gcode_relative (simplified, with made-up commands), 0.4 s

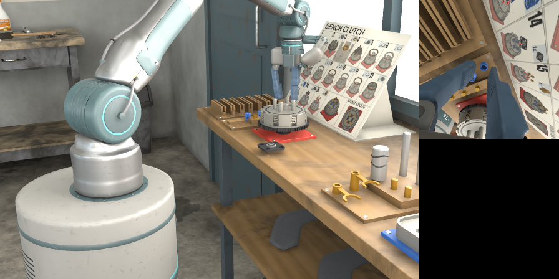R 674 176 53, -1 -2 -100, 62 -78 1, 28. Base. Camera -291 -1059 437, 46 83 -31, 87 -49 -3

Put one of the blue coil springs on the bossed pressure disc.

G91 G1 X-0.4 Y0.2 Z-1.4
